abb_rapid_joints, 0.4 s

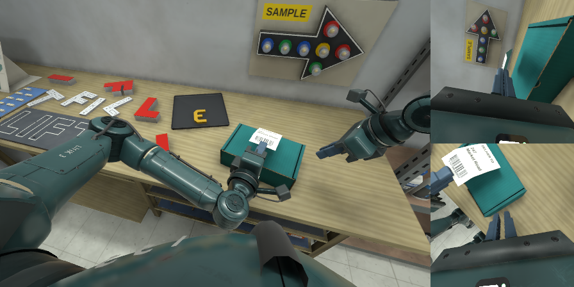R joints 45 43 -34 112 70 -92 -8, 478 -173 156, 26 39 -88, 83 -56 0, 10. L joints 66 20 -108 118 152 91 -169, 463 -17 148, 97 -23 -7, -7 2 -100, 0. Torso joints 379. Base. Head 15 46. Camera 107 21 508, 67 18 -72, 26 -97 0
T_ROB_R: MoveAbsJ [44.9,43.2,-33.6,111.9,70.1,-91.7,-8.5], vmax, fine, tool0;
T_ROB_R: g_MoveTo 10.2;
T_ROB_L: MoveAbsJ [66.4,20.3,-108.0,118.4,151.8,90.6,-169.5], vmax, fine, tool0;
T_ROB_L: g_MoveTo 0.0;
Set_torso [379.4];
Set_base [0.0,0.0,0.0];
Set_head [15.0,46.0];

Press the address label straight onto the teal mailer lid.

T_ROB_R: MoveAbsJ [48.1,35.2,-38.5,104.1,58.7,-90.0,2.3], vmax, fine, tool0;
T_ROB_L: MoveAbsJ [64.2,16.6,-108.3,111.0,150.7,88.0,-167.4], vmax, fine, tool0;
Set_base [0.0,-0.2,0.0];
Set_head [14.9,46.0];
